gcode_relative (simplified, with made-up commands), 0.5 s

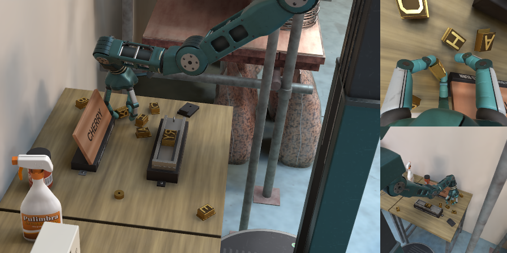R 535 -139 774, -13 11 -99, 23 97 8, 43, tips 0 -27 152, 30 17 153, -24 14 154. Camera 227 1406 1791, 5 -83 -56, -99 -11 6

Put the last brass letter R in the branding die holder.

G91 G1 X8.8 Y-17.4 Z9.7 A1.2 B-5.9 C-26.6 S28.0
